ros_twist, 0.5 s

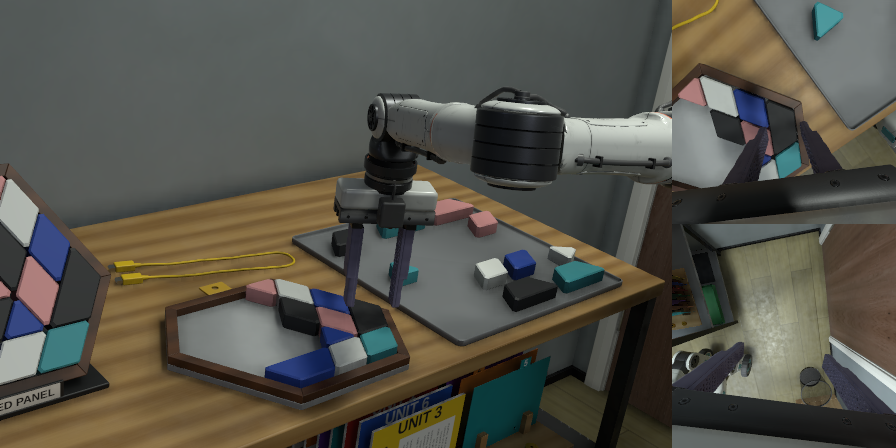R 483 -473 226, 0 0 -100, 0 -100 0, 128. L 270 526 62, -1 0 -100, -21 -98 0, 53. Base. Camera -821 1101 692, 83 -39 -39, -37 -92 11

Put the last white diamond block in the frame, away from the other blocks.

right_twist: {linear: {x: 0.000, y: 0.000, z: 0.000}, angular: {x: 0.00, y: 0.00, z: 0.00}}
right_gripper: {position: 0.128}
left_twist: {linear: {x: 0.067, y: -0.154, z: 0.026}, angular: {x: -0.01, y: -0.01, z: -0.63}}
left_gripper: {position: 0.058}
cmd_vel: {linear: {x: 0.000, y: 0.000}, angular: {z: 0.000}}
